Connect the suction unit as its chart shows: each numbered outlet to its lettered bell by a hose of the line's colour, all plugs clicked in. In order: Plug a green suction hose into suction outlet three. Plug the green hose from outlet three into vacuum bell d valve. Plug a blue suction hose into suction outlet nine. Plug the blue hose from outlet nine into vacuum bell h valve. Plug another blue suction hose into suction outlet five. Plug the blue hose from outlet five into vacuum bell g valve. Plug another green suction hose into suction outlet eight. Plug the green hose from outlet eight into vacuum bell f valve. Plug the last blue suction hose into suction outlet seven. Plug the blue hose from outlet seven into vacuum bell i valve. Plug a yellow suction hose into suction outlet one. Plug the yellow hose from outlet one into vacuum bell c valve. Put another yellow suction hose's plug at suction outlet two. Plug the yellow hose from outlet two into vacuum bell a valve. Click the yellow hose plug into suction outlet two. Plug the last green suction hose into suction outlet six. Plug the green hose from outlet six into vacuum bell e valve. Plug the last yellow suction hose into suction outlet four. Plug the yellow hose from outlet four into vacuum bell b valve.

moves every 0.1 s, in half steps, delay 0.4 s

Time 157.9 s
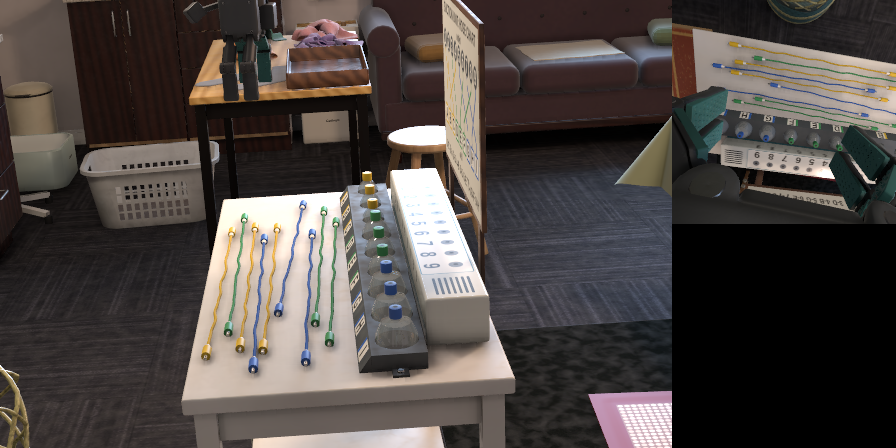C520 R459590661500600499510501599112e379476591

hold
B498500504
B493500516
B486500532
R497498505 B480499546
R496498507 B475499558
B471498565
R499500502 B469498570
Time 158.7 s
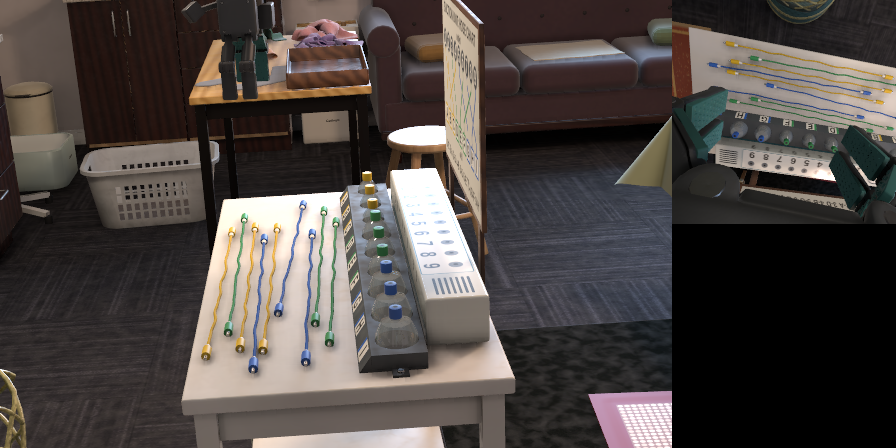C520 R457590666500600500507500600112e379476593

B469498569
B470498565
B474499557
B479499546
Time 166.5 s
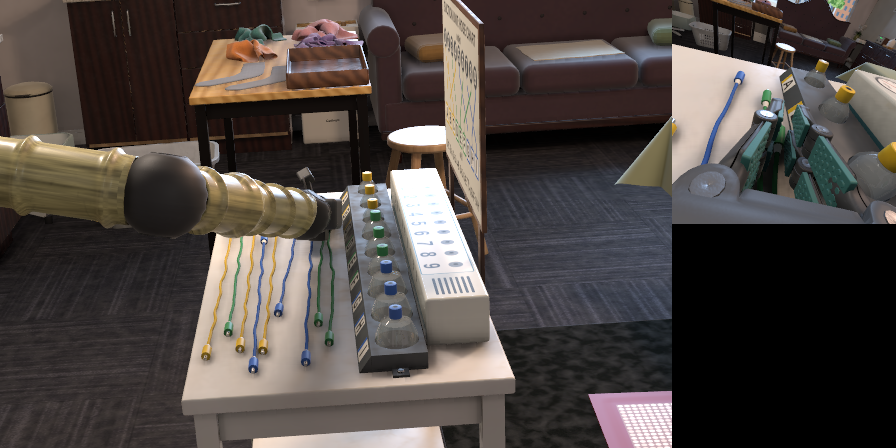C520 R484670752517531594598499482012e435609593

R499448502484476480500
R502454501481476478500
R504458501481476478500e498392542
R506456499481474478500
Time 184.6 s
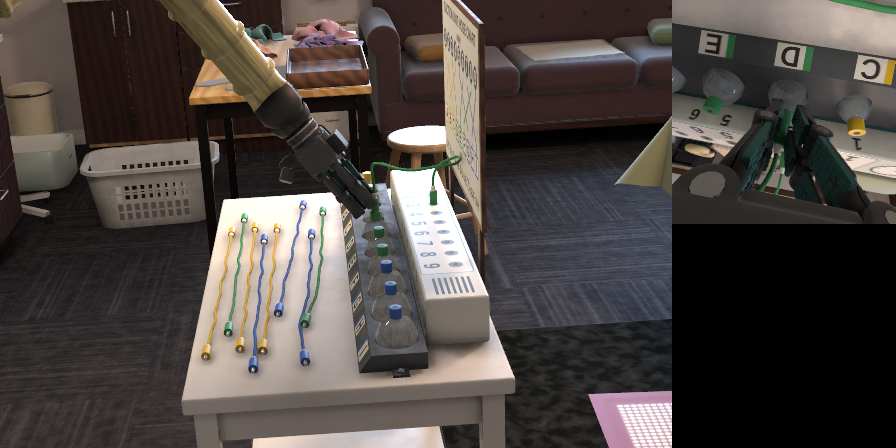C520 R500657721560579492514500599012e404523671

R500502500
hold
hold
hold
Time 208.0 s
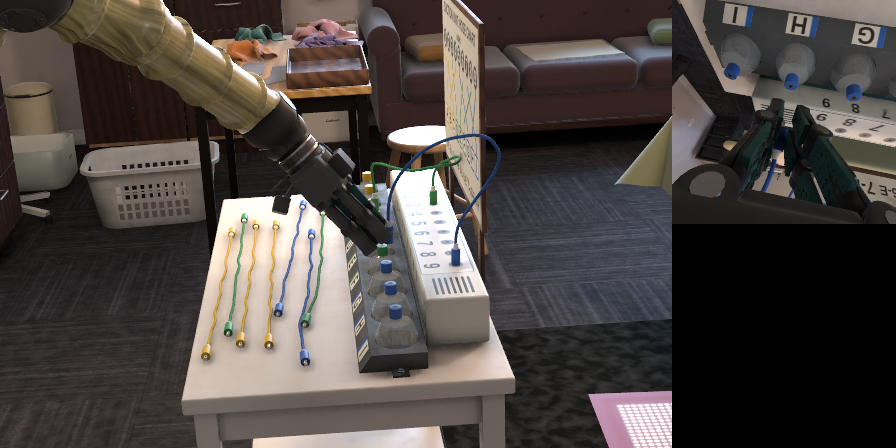C520 R503640634563577491514500599012e410532553

hold
hold
R499530502
R498560503499500497500
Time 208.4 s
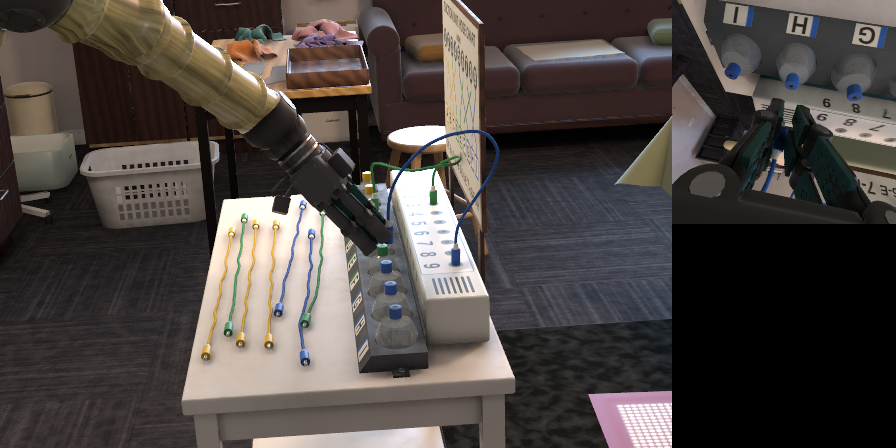C520 R503640633563577491514500599012e410532553

R501562503
R501542503
R497526501
R497518501e507516497
R500518500
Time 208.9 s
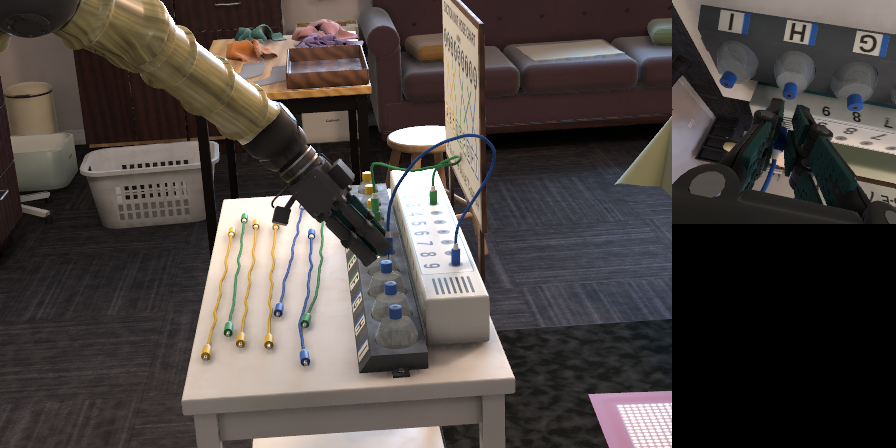C520 R502646634563577491514500599012e412535555

R500518500
R497522501
R499528502
R500530500
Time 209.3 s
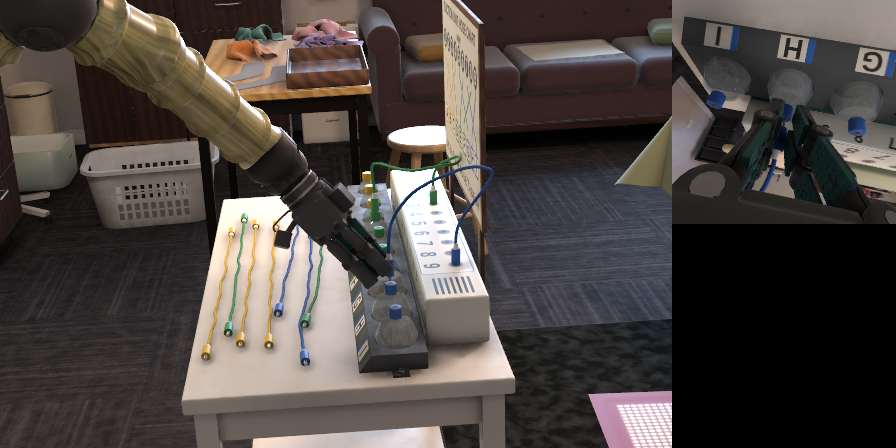C520 R502654634564577491514500599012e415539556

R500528500
R500524500
R500522500
R500514500
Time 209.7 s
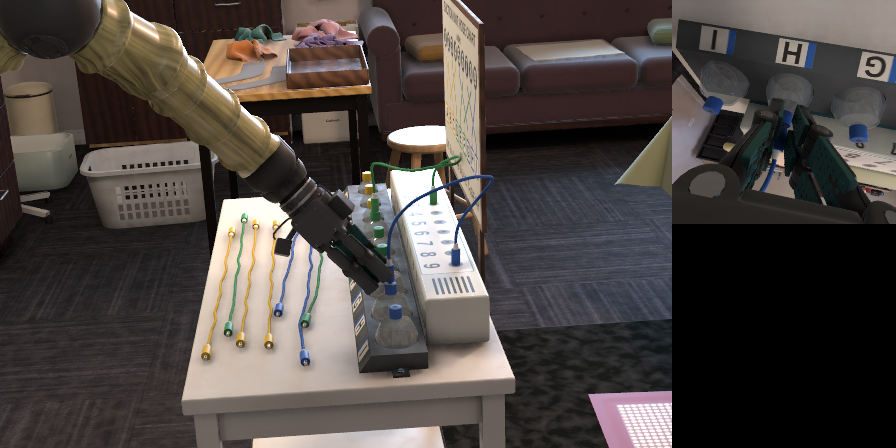C520 R502656634565575491514500599012e416541557

R500506500
R500504500
hold
hold
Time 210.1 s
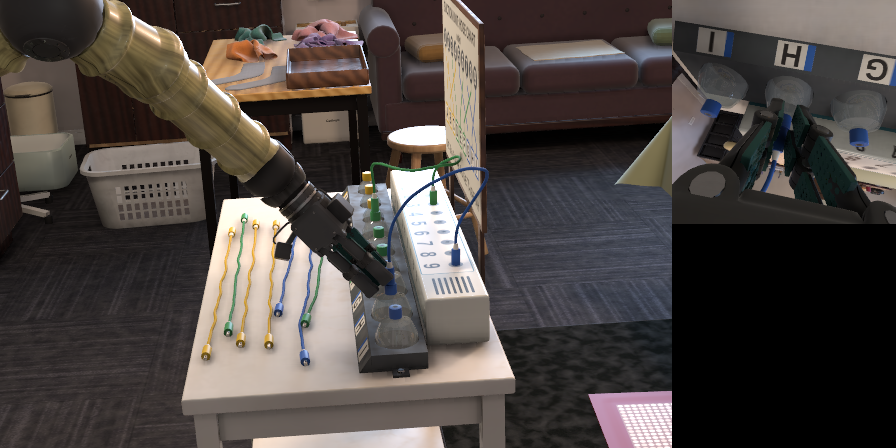C520 R503657634566575490514500599012e416541557

hold
R499504502501500503512
hold
hold
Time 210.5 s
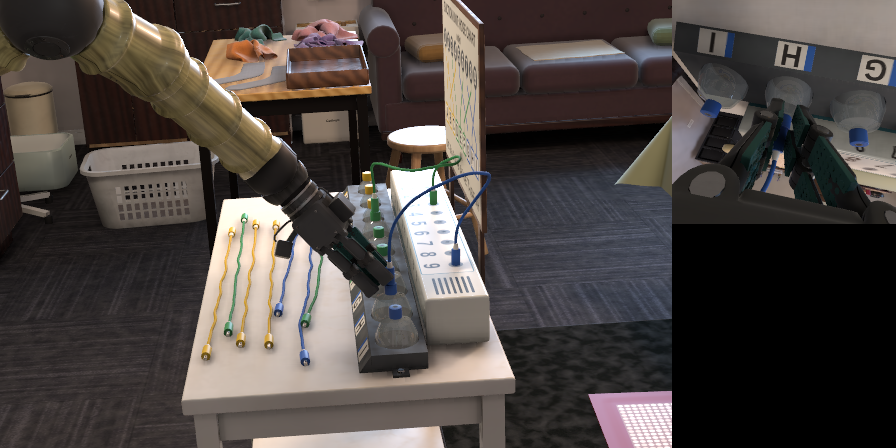C520 R503657634564576491514500599012e416541557

R500498500
hold
hold
hold
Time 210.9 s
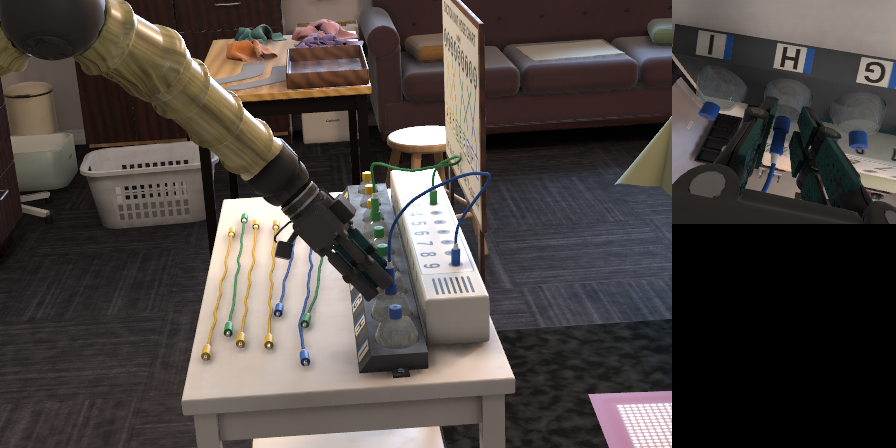C520 R503657634564577491514500599025e416541557

R485482504
R464456507
R446438519502500501500
R437432533504502505500e474464485
R442440543511508512500
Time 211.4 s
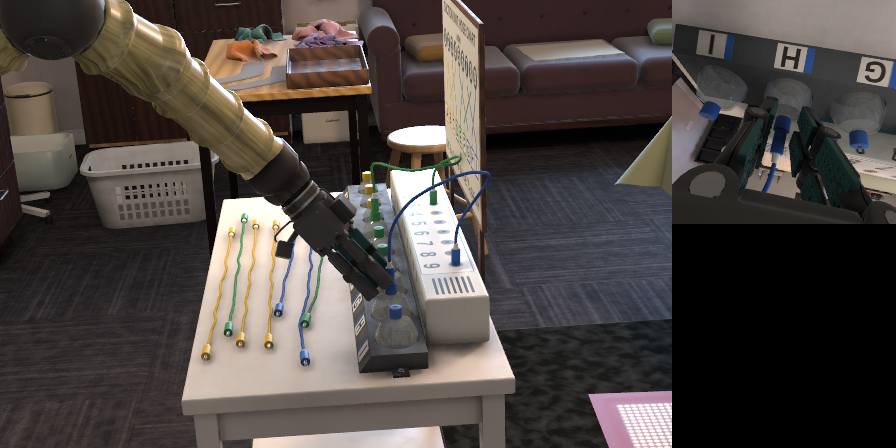C520 R503657634563577491514500599024e416541557

R453454548519514518500
R460462553526516522500
R463466555527516525500
R467470557527516525500
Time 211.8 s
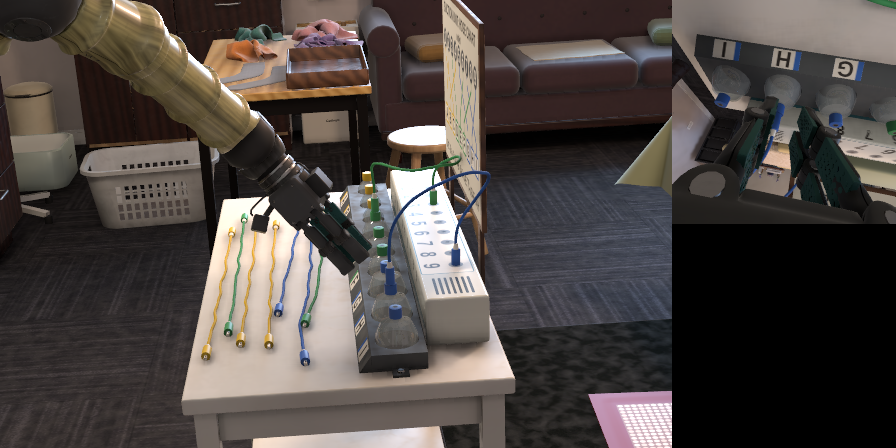C520 R492646638562578492514499599024e411534553

R469476561527514525500e504508501
R469480564525514524500e509514501
R472484563526516522500
R476486565528516523500
